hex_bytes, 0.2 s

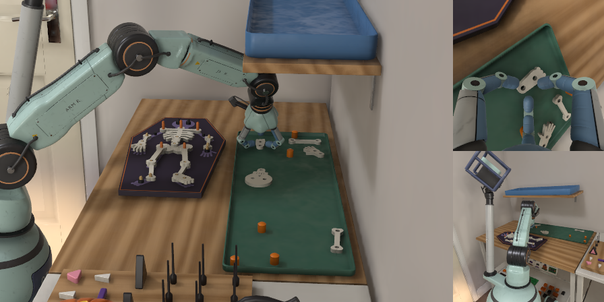R 99 725 1811, 3 87 49, 90 -24 38, 34, tips 0 -25 133, 21 12 132, -21 13 133. Base. Camera 745, 0 38 92, 100 -1 0

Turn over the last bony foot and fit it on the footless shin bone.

8498277CE8947197F5BCA8007D98008238187FF7E880C801800800800
